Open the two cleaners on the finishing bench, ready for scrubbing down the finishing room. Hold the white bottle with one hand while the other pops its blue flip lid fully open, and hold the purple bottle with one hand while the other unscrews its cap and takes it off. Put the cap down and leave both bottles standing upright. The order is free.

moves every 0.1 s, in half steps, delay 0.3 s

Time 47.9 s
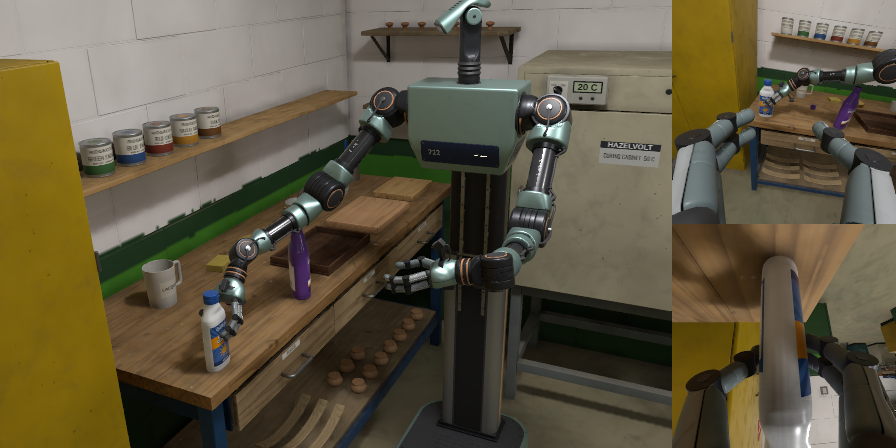C521 R411715623473565429593499464039t500471645i512527647m488527646e484650714 L526664592410518541540492591063t500541646i512460647m488460647e616656638

R574452471508456502500
R582464467508454502500
R584470468506454502500
R589476472503454503500
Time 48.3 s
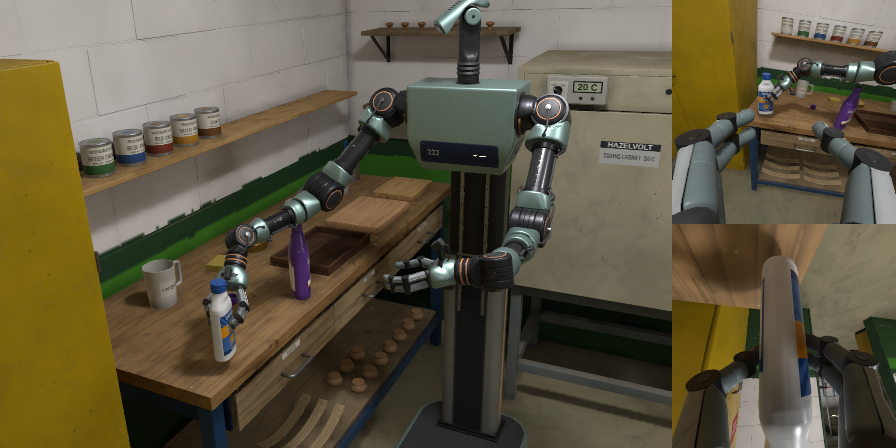C521 R418704619486568428598501482039t500471645i512527647m488527646e484651716 L525663592410518541540492591063t500541646i512460647m488460647e616656638

R592480475503456503500
R596482476501454504500
R598484475499454504500
R602486476499454504500
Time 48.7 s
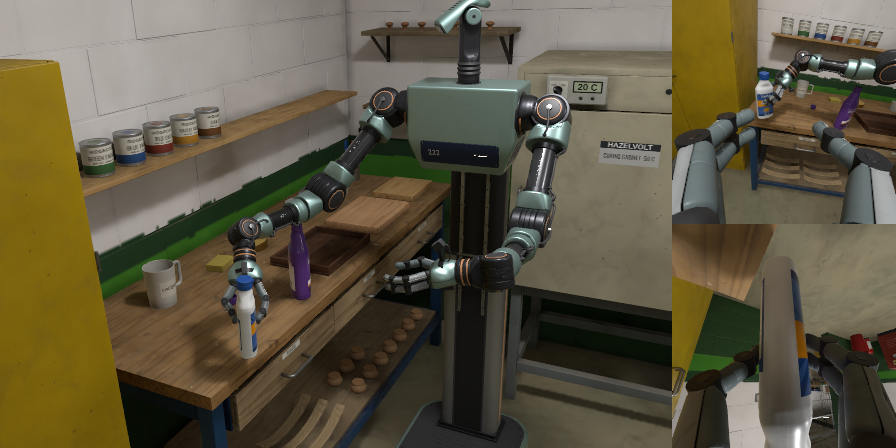C521 R435699612508571430599503514039t500471645i512527647m488527646e486650712 L526664592410518541540492591063t500541646i512460647m488460647e616656638

R602488476497456503500
R606488477495454503500
R607490480495456503500
R609490480492456504500
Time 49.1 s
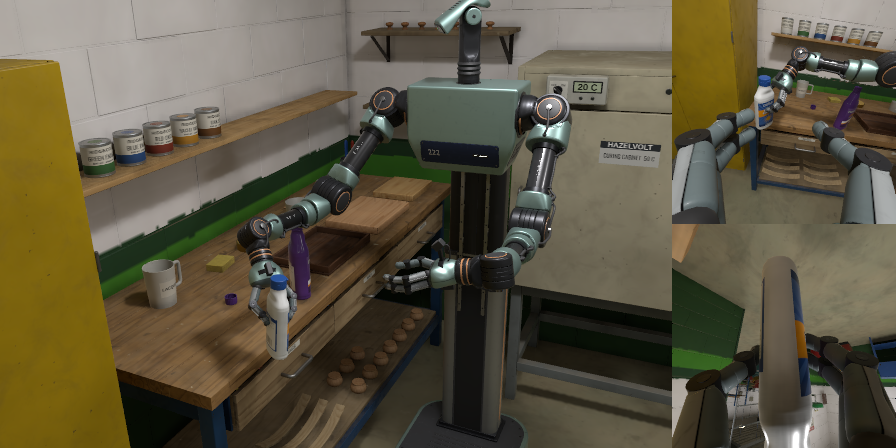C521 R455698607528572436589506545039t500471645i512527647m488527646e490651706 L526664592410518541540492591063t500541646i512460647m488460647e616656639

R611490481491456503500 L503498503
R609488482489458501500 L496504505
R601488486489462501500 L489512509
R583490489491468501500 L481522515
